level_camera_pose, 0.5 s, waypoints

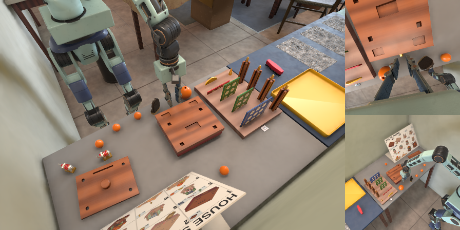R -17 590 499, 5 100 -8, -88 0 -48, 25. Base. Camera 629, -3 81 58, 100 4 0
R496648375505600492412500452025 B500500500

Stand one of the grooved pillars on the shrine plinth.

R497624373505600492412500452025
